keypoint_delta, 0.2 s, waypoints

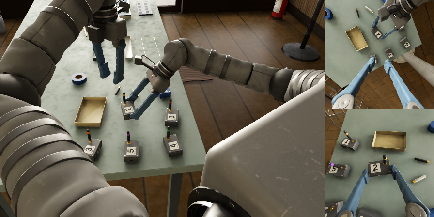R -86 631 719, -60 78 -17, -28 -1 96, 68. L -129 428 621, 1 100 -1, 83 -1 -55, 30. Camera 677, 2 66 75, 100 -3 0

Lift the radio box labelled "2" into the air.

R496458503523501489501503460 L516505527494500495504500508
